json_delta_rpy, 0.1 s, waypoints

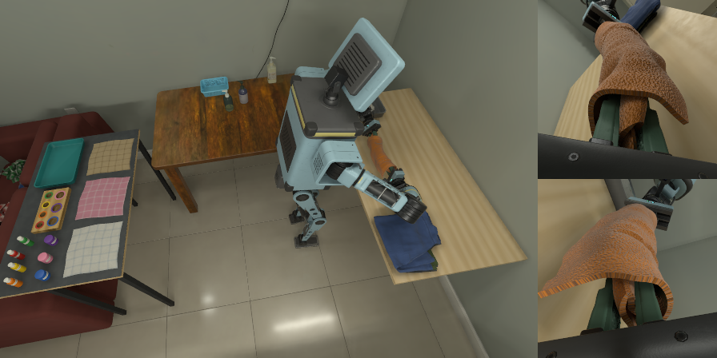R 405 -74 909, 3 99 -16, 13 16 98, 14. L 403 110 905, 1 -99 -17, -51 14 -85, 13. Base. Camera -341 -901 2207, 5 55 -83, 99 -15 -4

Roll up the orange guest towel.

{"right": {"position": {"x": -9.6, "y": 0.7, "z": -13.2}, "rotation": {"roll": -2.3, "pitch": 8.1, "yaw": -0.3}, "grip": 0.06}, "left": {"position": {"x": -8.9, "y": 0.4, "z": -12.4}, "rotation": {"roll": 3.0, "pitch": 7.6, "yaw": 0.8}, "grip": 0.06}, "base": {"forward": -0.1, "left": 0.1, "turn_left": 0.0}}
